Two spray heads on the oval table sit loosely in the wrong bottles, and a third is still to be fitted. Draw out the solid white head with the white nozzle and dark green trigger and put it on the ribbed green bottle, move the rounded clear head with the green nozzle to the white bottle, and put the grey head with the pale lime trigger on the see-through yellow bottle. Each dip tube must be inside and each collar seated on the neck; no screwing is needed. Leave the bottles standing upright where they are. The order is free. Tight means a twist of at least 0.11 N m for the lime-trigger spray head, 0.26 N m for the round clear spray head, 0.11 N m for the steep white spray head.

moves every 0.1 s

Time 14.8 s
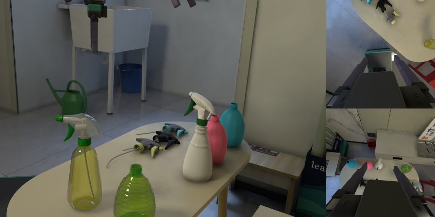C518 R513509508546584471447500415080e430462475 L443551553500600500523500403080e401496615

R498520501e501521502 L499520500e500520499
R498518500e501519502 L499518500e500519500
R499518500e501519502 L498519501e500519500
R499517500e501519502 L499518501e500519500
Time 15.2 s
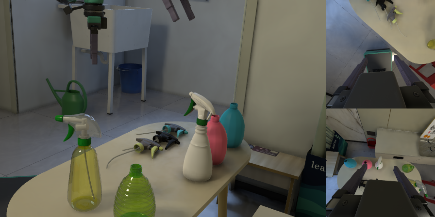C518 R513519508546584471447500415080e430471475 L442561553500600500522500403080e401504615

R499516501e501519502 L499517500e501519500
R498520501e501521502 L499520500e501521500
R498522501e501523502 L499522501e500522500
R499519500e501522502 L499520501e500521500
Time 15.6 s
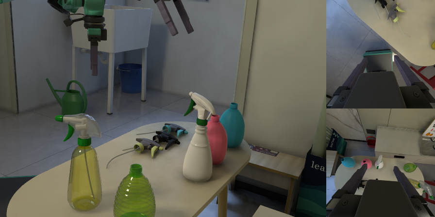C518 R513529508546584471447500415080e430481475 L443570553500600500523500403080e401514615

R499518500e501521502 L499519500e500520500
R499520501e501521502 L499520500e500520500
R498519501e501520502 L499519501e500520500
R498518500e501520502 L499518501e500520500
